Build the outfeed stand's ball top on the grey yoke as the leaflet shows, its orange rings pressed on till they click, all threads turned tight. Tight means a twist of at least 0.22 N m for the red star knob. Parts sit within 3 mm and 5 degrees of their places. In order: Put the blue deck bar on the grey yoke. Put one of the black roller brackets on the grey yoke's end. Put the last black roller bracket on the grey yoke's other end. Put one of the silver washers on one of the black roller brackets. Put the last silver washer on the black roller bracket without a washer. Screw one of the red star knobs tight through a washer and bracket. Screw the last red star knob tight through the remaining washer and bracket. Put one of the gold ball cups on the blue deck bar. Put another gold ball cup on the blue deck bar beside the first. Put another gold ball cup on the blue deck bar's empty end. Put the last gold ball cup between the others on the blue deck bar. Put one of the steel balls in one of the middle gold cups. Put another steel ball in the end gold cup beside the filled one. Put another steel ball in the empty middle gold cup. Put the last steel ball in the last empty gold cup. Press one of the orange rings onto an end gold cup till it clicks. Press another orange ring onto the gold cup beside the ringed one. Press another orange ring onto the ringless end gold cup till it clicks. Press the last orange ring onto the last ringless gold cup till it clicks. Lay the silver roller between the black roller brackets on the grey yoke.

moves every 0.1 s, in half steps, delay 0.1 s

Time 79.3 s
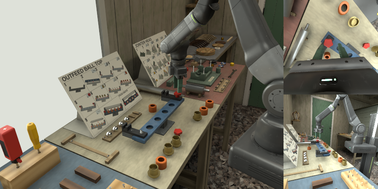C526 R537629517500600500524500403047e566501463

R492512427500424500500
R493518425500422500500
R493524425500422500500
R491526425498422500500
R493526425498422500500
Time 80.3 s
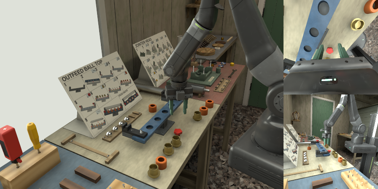C526 R532641478500600500599500514047e556499446

R496542450498446500500
R498538469500468502500
R501522486500486502500
R503506495500496500500
hold
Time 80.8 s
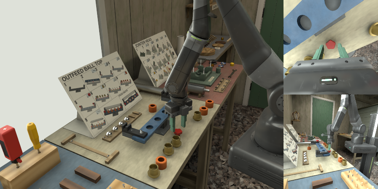C526 R531651466500600500584500554047e546504443

hold
R502510500
R502522500500498500500
R502526500
R500520500500500500476
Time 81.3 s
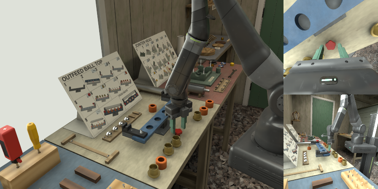C526 R531654466500600500584500555047e544506443

R502512498
hold
hold
R502498500
hold
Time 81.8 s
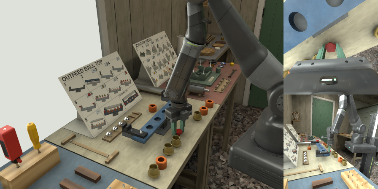C526 R531657466500600500584500555033e541509444

R500494500500498500500
R496478497500488500500
R493460494500476502500
R485454491500456502500
R480456488500438500500
R474464487500428498500
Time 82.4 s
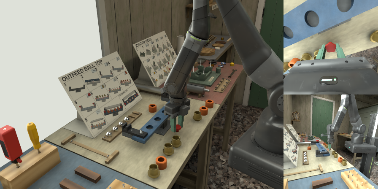C526 R529650465499600500571501570033e547503441

R473470484500424500500
R473476484500422500500
R475478485500422500500
R474480487500422500500
R474482487500424500500
